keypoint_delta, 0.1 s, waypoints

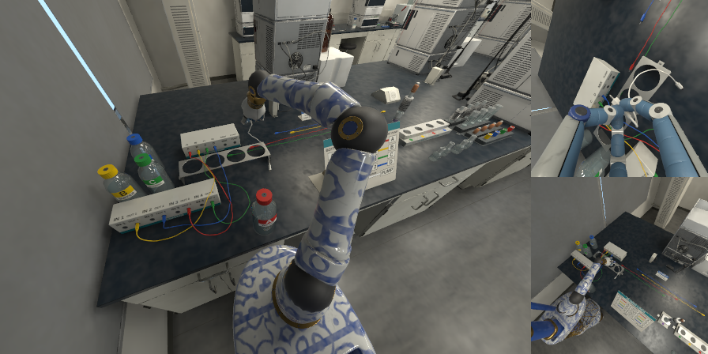R -65 411 696, -20 79 58, 28 61 -74, 0, tips 0 -1 138, 10 3 144, -11 2 143. Base. Camera 717, 0 75 66, 100 0 0

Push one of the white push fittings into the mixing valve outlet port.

R483513499494487516506515481t500513491i470487473m531486473 B500500500
